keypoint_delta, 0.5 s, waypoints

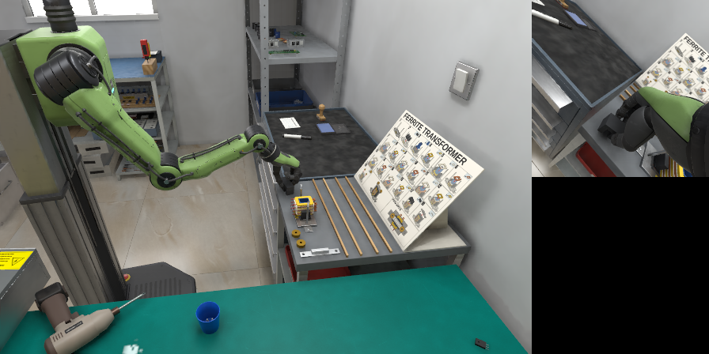R 66 635 948, 4 100 -4, 92 -2 39, 21, tips 15 29 124, 25 64 126, 5 65 125, -10 35 65. Base. Camera 1519, 0 54 84, 100 1 0

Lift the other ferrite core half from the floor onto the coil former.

R500494500514500506485500493t504532488i497484494m500486493r500500500 B500500500
